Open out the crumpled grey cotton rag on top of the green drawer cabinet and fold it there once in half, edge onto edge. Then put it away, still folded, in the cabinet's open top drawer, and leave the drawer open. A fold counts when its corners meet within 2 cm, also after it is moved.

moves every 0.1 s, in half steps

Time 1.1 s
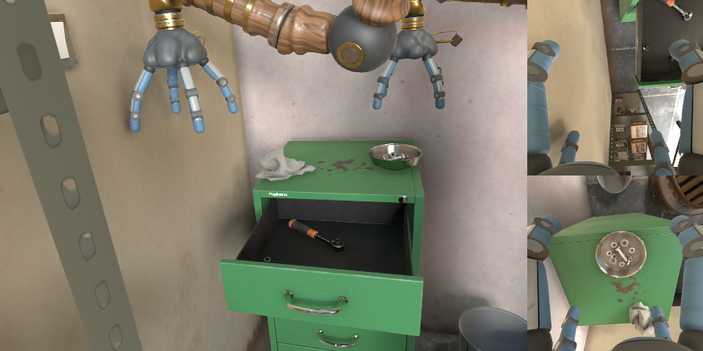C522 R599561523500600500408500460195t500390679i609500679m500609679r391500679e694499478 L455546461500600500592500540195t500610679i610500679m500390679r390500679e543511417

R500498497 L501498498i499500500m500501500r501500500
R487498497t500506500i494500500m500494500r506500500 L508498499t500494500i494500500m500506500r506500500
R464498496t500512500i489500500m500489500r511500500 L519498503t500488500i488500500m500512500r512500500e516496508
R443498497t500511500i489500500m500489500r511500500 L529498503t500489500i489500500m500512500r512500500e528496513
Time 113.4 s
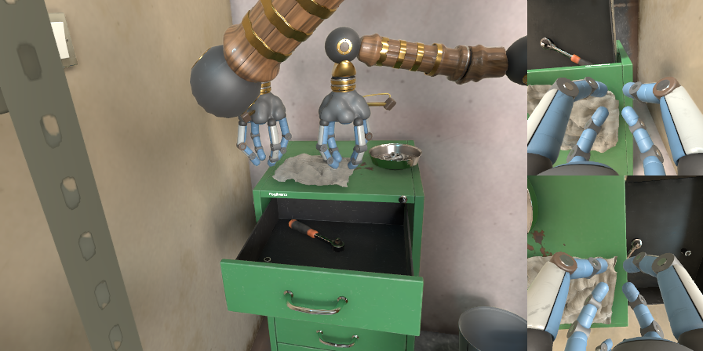C522 R547590487500600500409500458039t500471678i530500678m500530679r470500679e649535472 L496590505500600500409500459039t500529679i530500678m500471679r471500679e487521400

R515496482500498500500 L537504515t500499500i501500500m500500501r500500501
R522494474500496500500 L556506523500502500500t500497499i497500499m500503499r503500499
R525492466500496500500 L568508531t500493497i490500496m500510495r510500495e528494541
R526490462500496500500 L574508533500502500500t500500501i502500501m501500500r501500500e531492547
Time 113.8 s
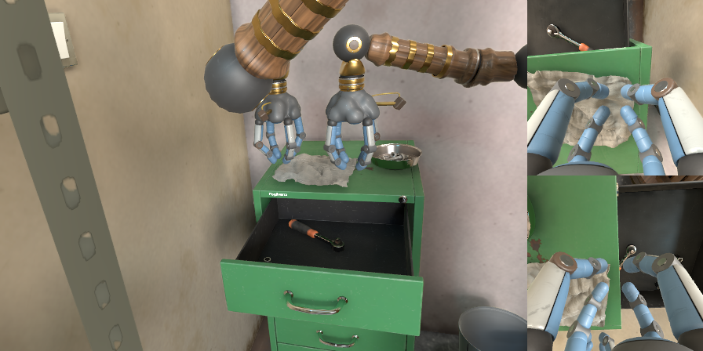C522 R551588480500600500410500456039t500471678i530500678m500530679r470500679e653538470 L509592511500600499408500460027t500524677i524500676m500477676r477500676e491521406

R528492463500496500500e518508494 L572508532t500501501i501500501m500500501r500500501e535494545
R525492464500494500500e520500504 L572510532502502501500t500504502i504500503m500495503r495500503e538496545
R524492465e520492514 L572510532
R522494471498496499500e516488518 L563512527501502498500
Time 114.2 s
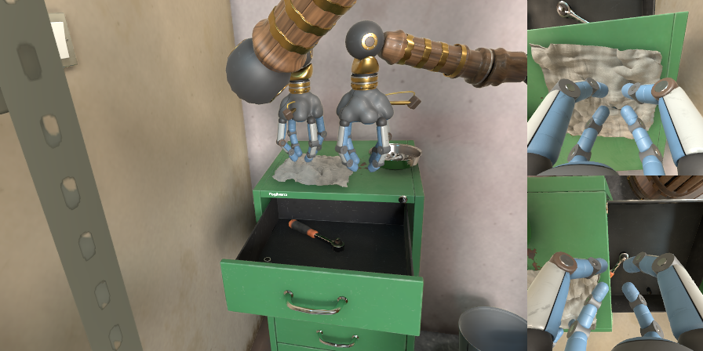C522 R556587473500600500412500453039t500471678i530500678m500530679r470500679e658539469 L522594517499600499408499461035t500528679i528500679m500473678r473500679e499520416

R519496477498496499500e512488517 L549516520501502498500
R514496480e508488515 L531522513
R510496482500498500500e507488514 L519524505
R507498488e503486515 L508526499
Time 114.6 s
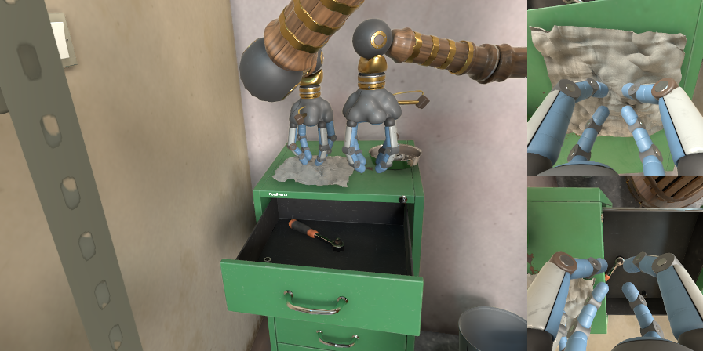C522 R559587469500600500413500451039t500471678i530500678m500530679r470500679e661537472 L530600521500600500408500462035t500528679i528500679m500473679r473500679e504520420

R505498494e502486517 L504530498
R504498495e500484516 L501528498
R504498495e500484516 L501524498
R504498495e500488513 L500514497
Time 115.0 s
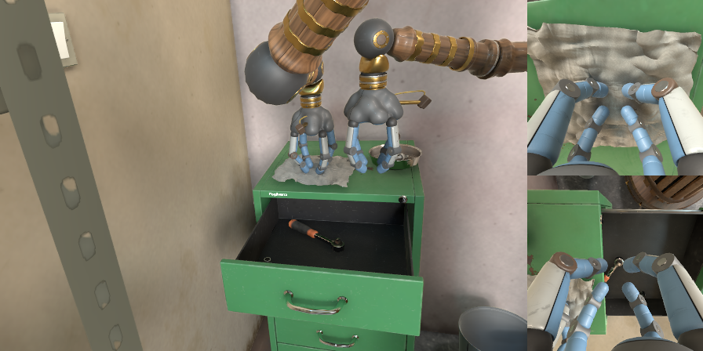C522 R560586468500600500413500451039t500471678i530500678m500530679r470500679e662534476 L530606521500600500408500462035t500528679i528500679m500473679r473500679e507522420

L501504498
L501498498
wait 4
L501500498
L498502499500496500500
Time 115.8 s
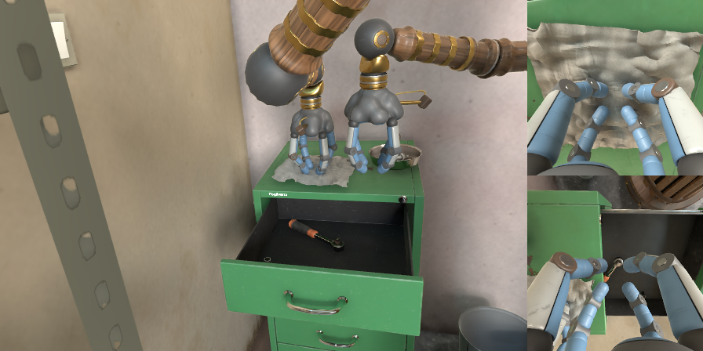C522 R560586468500600500413500451039t500471678i530500678m500530679r470500679e662534476 L530606521500600500408500462035t500528679i528500679m500473679r473500679e507522420

L493504502500484500500
L488504505500472500500
L486506507500466500500
L485506508502466501500
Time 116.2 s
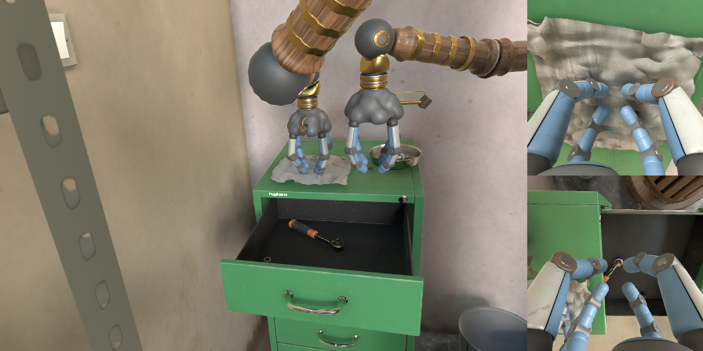C522 R560586468500600500413500451039t500471678i530500678m500530679r470500679e662534476 L528607523501600500416500446035t500527678i527500679m500473679r473500678e508522421

L484504507502466501500
L484506507500466500500r498500501
L485506506500466500500
L485506506502466501500t500502501r497500501
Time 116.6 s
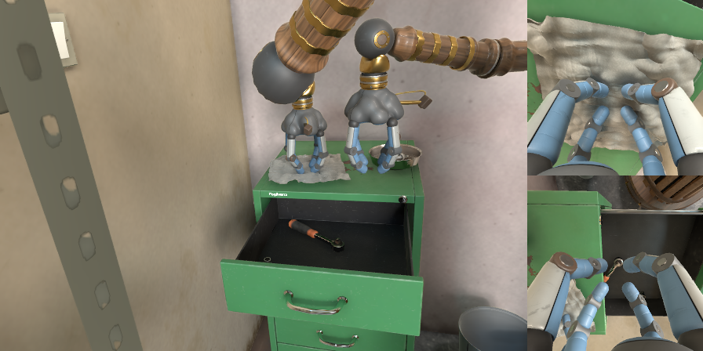C522 R560586468500600500413500451039t500471678i530500678m500530679r470500679e662534476 L524607525500600500433500426034t500527678i527500678m500473679r474500678e510522422

L485504506502466501500
L484506507500464500500i502499500
L484506507500466500500i502499501
L489504504502470501500
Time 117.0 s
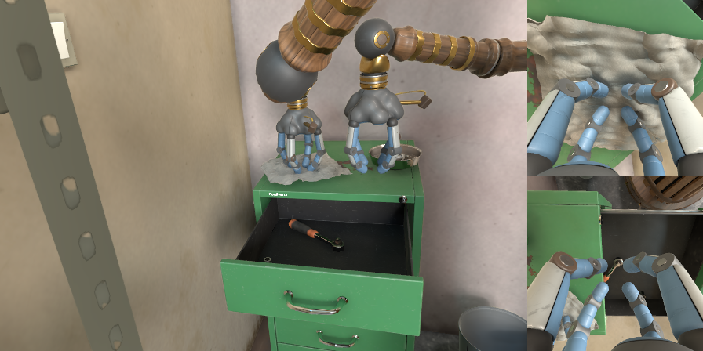C522 R560586468500600500413500451039t500471678i530500678m500530679r470500679e662534476 L521607527500600500455500411034t500527678i528500678m500473679r473500678e511522424

L508504496t500503502r497501502
L525504489500496500500r497501502
L533506486
L536506485r498500501
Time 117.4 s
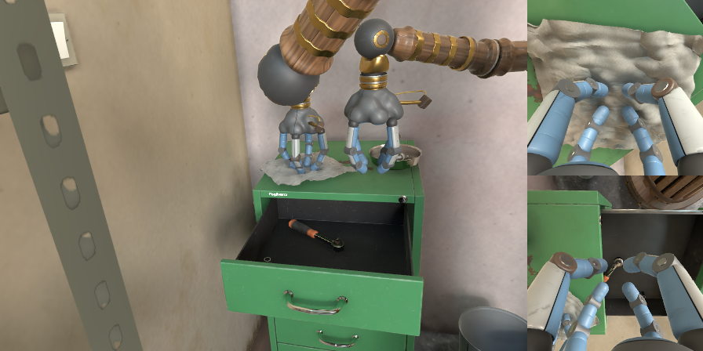C522 R560586468500600500413500451039t500471678i530500678m500530679r470500679e662534476 L524606526500600500461500408035t500528679i528500679m500473679r471500679e512524422

L536506485
L534506487
L534506487
L530506486t500505500i504500500m500496500r496499500
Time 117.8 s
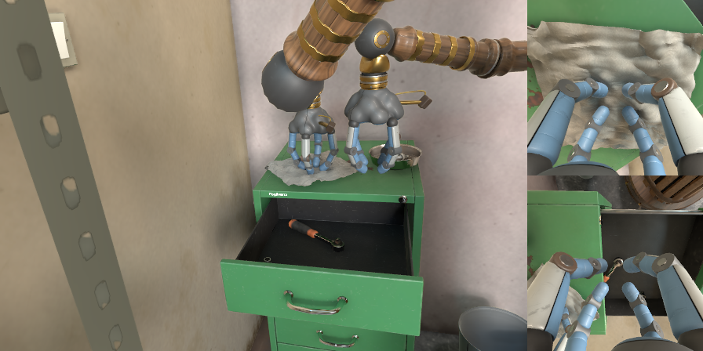C522 R560586468500600500413500451039t500471678i530500678m500530679r470500679e662534476 L531606524500600500461500408036t500528679i528500679m500473679r471501679e514526421

L519506490500504500500t500507500i506501500m500495500r494499500
L508506494500508500500t500506500m500497500r495500500
L504504495501510498500t500511501i511501501m500492501r490500501
L503504497500510497500t500509501
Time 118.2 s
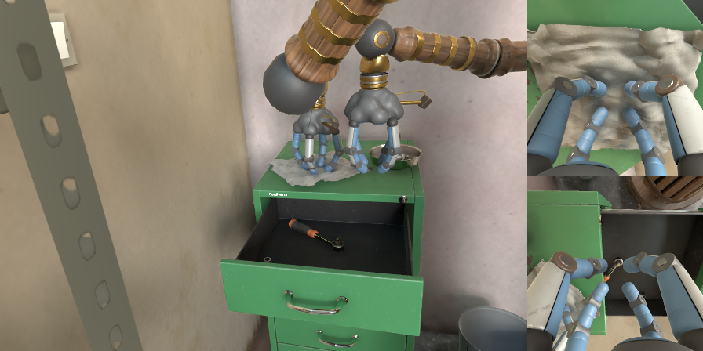C522 R560586468500600500413500451039t500471678i530500678m500530679r470500679e662534476 L533607523499600500457500410044t500533678i532500678m500469678r467500678e514527420

L501504496498510499500t500514501i515500501m501487501r486500501
L501504496500510500500t500511501i511500501m501490501r489500501
L501504496500510500500t500514501i515500501m501484501r484500501
L501506496500508500500t500513501i514499501m501484501r485499501
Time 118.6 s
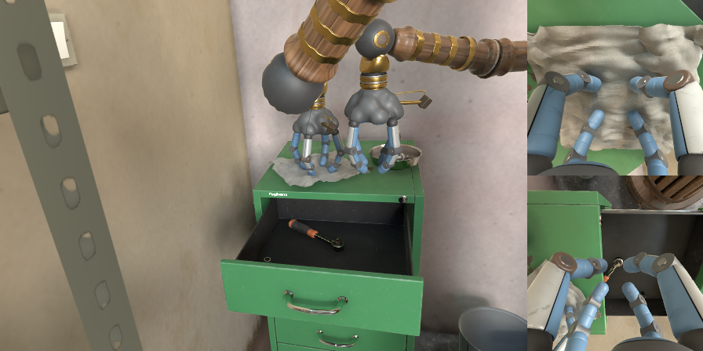C522 R560586468500600500413500451039t500471678i530500678m500530679r470500679e662534476 L533607523500600500451500413062t500543678i542501678m500461678r459501678e513527420

Lt500511501i513500501m500485501r487499501
L501506496500502500500t500509501i510500501r490499501
Lt500493498i490500498m500512497r511500497
Lt500478494i472500491m500529490r528500491
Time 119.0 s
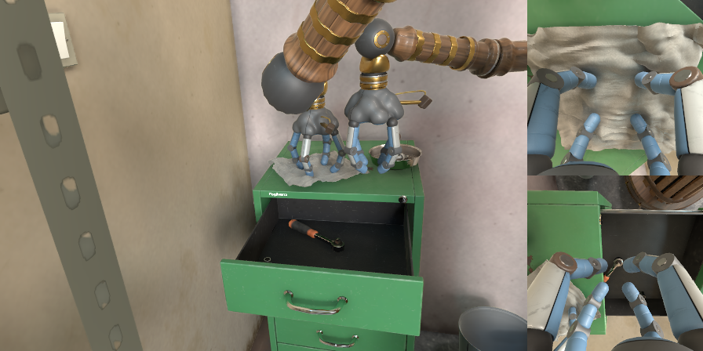C522 R560586468500600500413500451039t500471678i530500678m500530679r470500679e662534476 L533607523500600500448500414080t500552678i549500678m500452678r450500678e513527420

L503504497t500468488i458500482m500543481r543500482
L503502497500502500500t500479492i472500488m500528487r529500488
L503500497500506500500t500493499i491500498m500509498r510500498
L503498497500510500500t500504504i506500506m500494506r494500505
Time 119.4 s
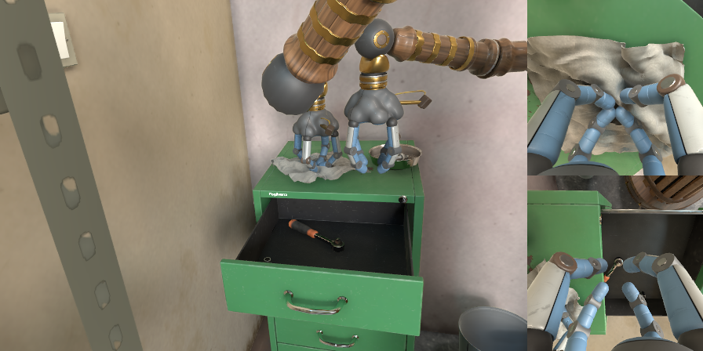C522 R560586468500600500413500451039t500471678i530500678m500530679r470500679e662534476 L533608523500600500447500415016t500523669i514500665m500488664r487500665e513527420

L501496498500510500500t500512506i515500509m500484510r484500509
L500496497500510500500t500517507i525500511m500473511r474500511
L500498497500510500500t500518506i526500509m500473509r474500509
L500498497500508500500t500512504i516500505m500483505r484500505
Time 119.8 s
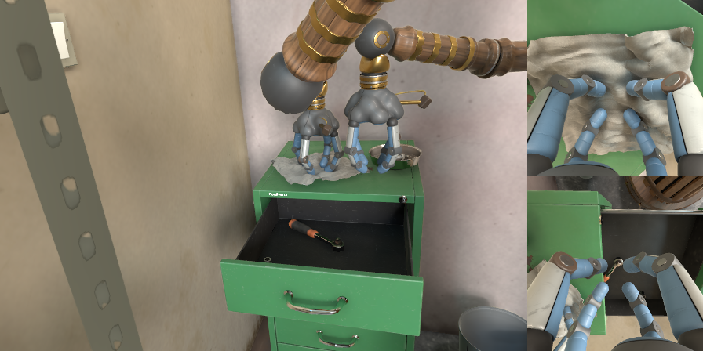C522 R560586468500600500413500451039t500471678i530500678m500530679r470500679e662534476 L533607523500600500440500420055t500539677i536500677m500464676r464500677e513526420

L501502496500510500500t500511503i511500503m500490503r489500503
L503504497500510500500t500510502i511500502m500490502r489500502
L501504498500510500500t500512502i513500502m500488502r487500502
L500506497500510500500t500511501i514500501m500486501r486500501
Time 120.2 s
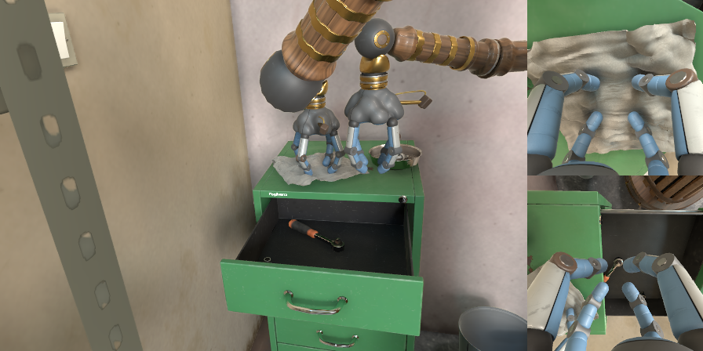C522 R560586468500600500413500451039t500471678i530500678m500530679r470500679e662534476 L533607523500600500434500425074t500548679i546500678m500455678r454500678e513526421

L500506497500508500500t500511501i514500501m500487501r487500501
L501506496500508500500t500511501i515500501m500486501r486500501
L501506496501510498500t500511501i513500501m501486501r487500501
L501506496500510500500t500513500i516500500m501482500r484500500
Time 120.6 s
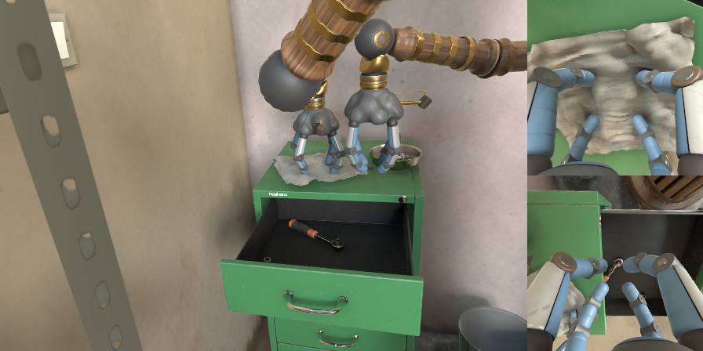C522 R560586468500600500413500451039t500471678i530500678m500530679r470500679e662534476 L533607522500600500429500429091t500556679i556500678m499445678r444500678e512526420

L503506497500510500500t500513500i515500501m501484501r486500501
L503506497500510500500t500514500i517500500m501484500r484500500
L503506497500510500500t500512500i515500500m501485500r485500501
L503506497500510500500t500514499i519501499m501481499r481500500
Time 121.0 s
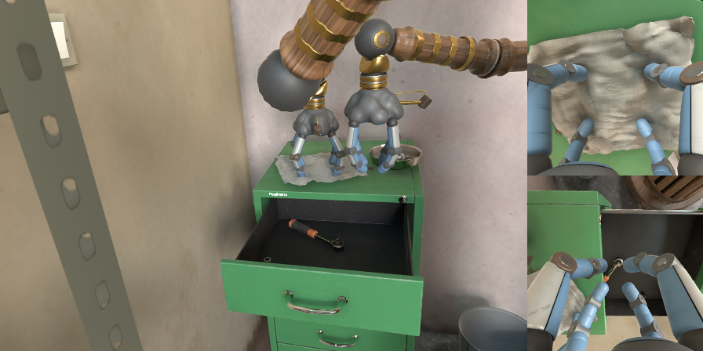C522 R560586468500600500413500451039t500471678i530500678m500530679r470500679e662534476 L533607522500600500425500434117t500570679i566499678m500433678r433500678e512525420

L503506497500510500500t500510499i518501499m500483499r482500499
L501506496500510500500t500507499i519501498m500483498r479500498
L500504497500510500500t500500501i517501499m500496500r480499499
L503504497500510500500t500503501i520501499m500497501r480499498
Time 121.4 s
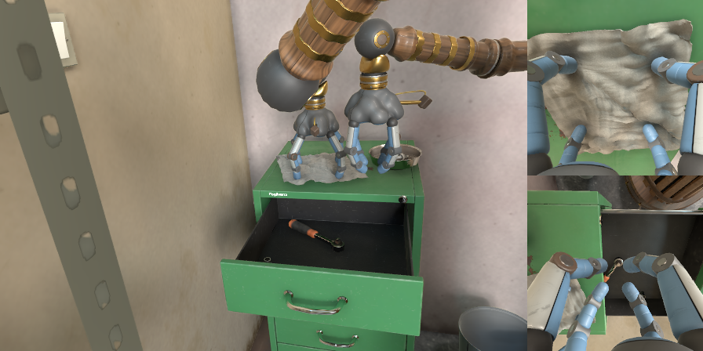C522 R560586468500600500413500451039t500471678i530500678m500530679r470500679e662534476 L533607522500600500419501441149t500581678i586500677m501412677r413500677e511525420

L503502497499510502500t500505501i514501499m499505501r488499499
L503502497500510500500t500507500i506500500m500500501r497500500
L501504496500508500500t500508500i492500502m500500501r509500502
L501504496500508500500t500508500i494500502m501493501r506500502
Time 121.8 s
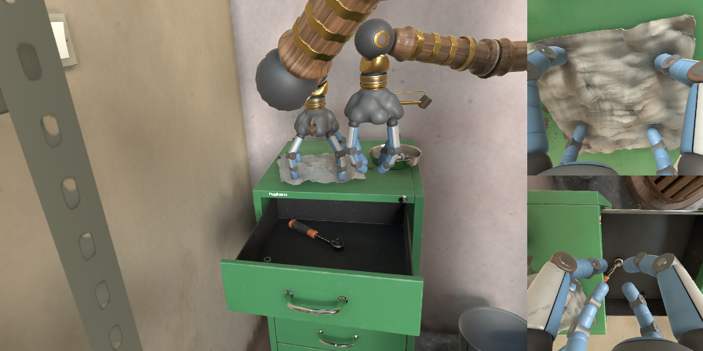C522 R560586468500600500413500451039t500471678i530500678m500530679r470500679e662534476 L533607522500600500416500446155t500588679i597501677m499413678r404500677e511525420

L501504496500510500500t500513500i501500502m501486501r498500502
L503504497499508502500t500518499i510499501m501480500r489500501
Lt500522497i518499500m501476498r485500501
Lt500513498i518500499m501479496r486501500
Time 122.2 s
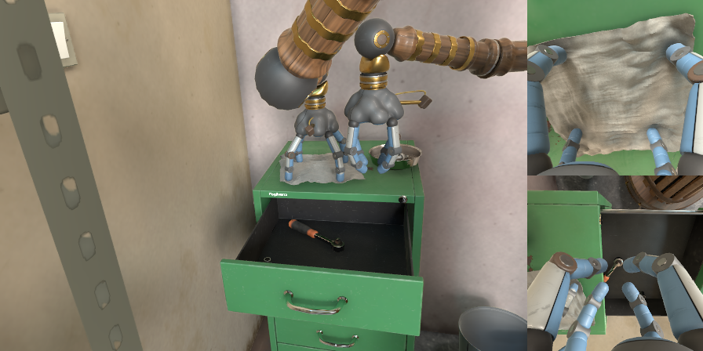C522 R560586468500600500413500451039t500471678i530500678m500530679r470500679e662534476 L533607522500600500413500451194t500608678i603500679m500394679r398499679e511525420

L501504496500500500500i514500498m501484495r488501498
Lt500498501m500500501r493501498
Lt500496502m499508503r495501499
Li500501500m499510503r497501500
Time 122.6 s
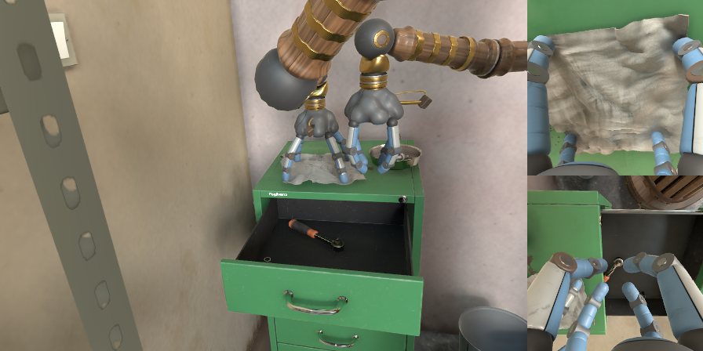C522 R560586468500600500413500451039t500471678i530500678m500530679r470500679e662534476 L533607522500600500413500451195t500613677i617499677m500384677r386500678e511525420

Lt500496502i498501501
Li496501501m500505501r504500501
Lt500496502i494500502r505499501
Li494500501m500503501
Li495500501m500503501r503499500
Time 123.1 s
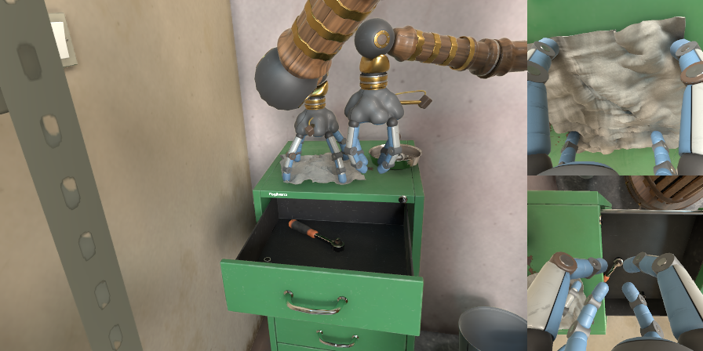C522 R560586468500600500413500451039t500471678i530500678m500530679r470500679e662534476 L533607522500600500413500451195t500610679i611500679m500390678r389500679e511525420

Lt500497501
Lt500497501i497499500
hold
Lm501503501
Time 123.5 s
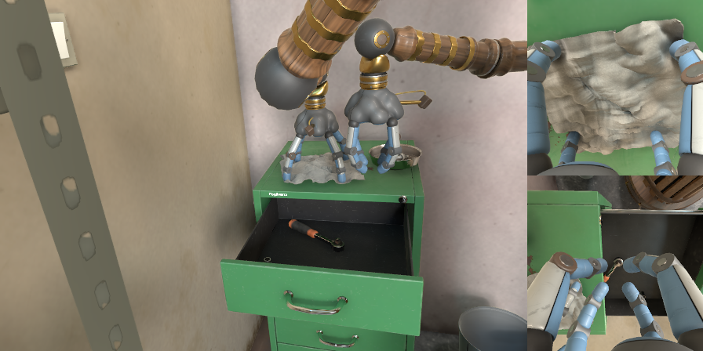C522 R560586468500600500413500451039t500471678i530500678m500530679r470500679e662534476 L533607522500600500413500451195t500610679i608500678m500390678r391500679e511524421

Li499500501
L503496497r499500500
Re497490510 L501474496i500500501
Re497484516 L494450492500498500500t500496499i495500500m500505500r505500500
R502498501500496500500 L482436485500494500500t500492499i490500500m499509500r511500500
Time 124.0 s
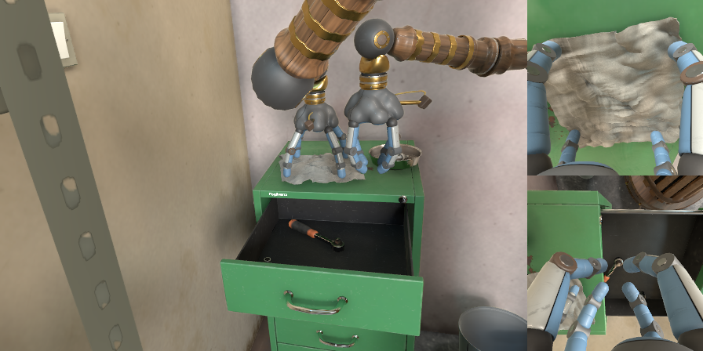C522 R560586468500600500413500451039t500471678i530500678m500530679r470500679e662532478 L533601521500600500413500450193t500607680i607500679m501394679r391500679e508524420

R503500505500494500500 L471436476498490499500t500490499i489500499m499511499r512500500
R504500514500492500500 L459444468498488499500t500491500i490500500m500511500r512500500
R506498521500490500500 L454456462500488500500t500493500i489500500m500511500r512500500
R509498526500490500500 L449472455500488500500t500495500i488500500m500512500r512500500
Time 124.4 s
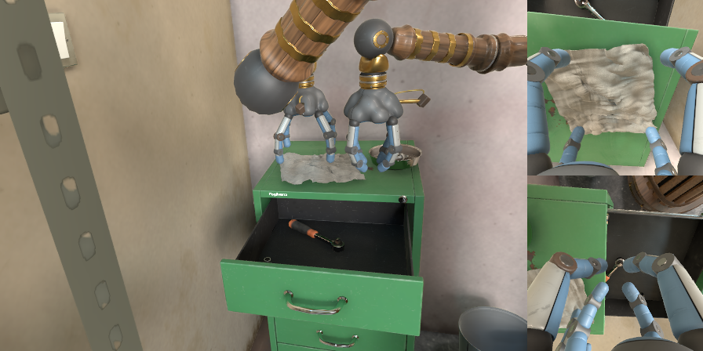C522 R560586471500600500416500446039t500471678i530500678m500530679r470500679e663531480 L524589515500600501418500443167t500595679i593500679m500407679r407500679e501525413

R510498529500488500500 L446486450498490499500t500494500i489500500m500511500r512500500e469506459
R512500533500488500500 L445494447497490500500t500493500i489500500m500511500r512500500e471506457
R513500534500488500500 L445496447499490502500t500492500i489500500m500512500r512500500
R513498534500488500500 L449496449499490502500t500492500i489500500m500512500r512500500
